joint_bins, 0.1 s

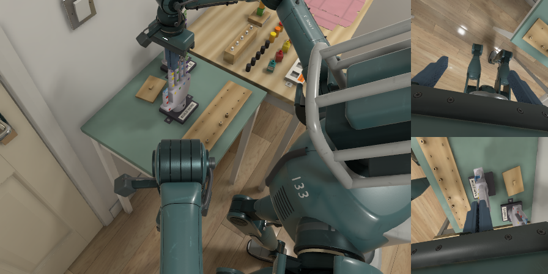R joints 119 51 -105 94 -71 97 -30, 472 -274 242, 0 0 -100, 95 -31 0, 3. L joints 135 45 -98 118 -51 97 -107, 317 155 311, 0 0 -100, 0 -100 0, 110. Torso joints 313. Base. Camera 259 336 877, 9 -53 -84, -97 -25 5

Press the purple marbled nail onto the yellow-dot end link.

128 128 128 127 128 128 128 34 128 128 128 128 128 128 128 255 128 128 128 128
